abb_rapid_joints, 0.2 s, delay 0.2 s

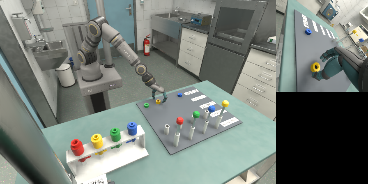R joints -25 34 14 104 -35 7 26, 458 323 38, 0 0 -100, 76 66 0, 47, tips 12 9 105, 18 70 106, 4 68 106. Torso joints 572. Base. Camera 1063 -58 595, -76 31 -58, 40 92 -3
MoveAbsJ [-24.5,34.4,14.5,104.0,-34.9,6.7,26.3], vmax, fine, tool0;
g_MoveTo 47.1;
Set_thumb [12.4,9.3,104.7];
Set_index [17.8,69.6,105.8];
Set_middle [3.9,68.4,105.8];
Set_torso [572.4];
Set_base [0.0,0.0,0.0];

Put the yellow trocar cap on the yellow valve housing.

MoveAbsJ [-28.6,36.2,9.9,104.5,-35.2,3.5,28.2], vmax, fine, tool0;
g_MoveTo 17.9;
Set_thumb [12.4,24.0,104.7];
Set_index [17.8,54.8,105.8];
Set_middle [3.9,54.3,105.8];
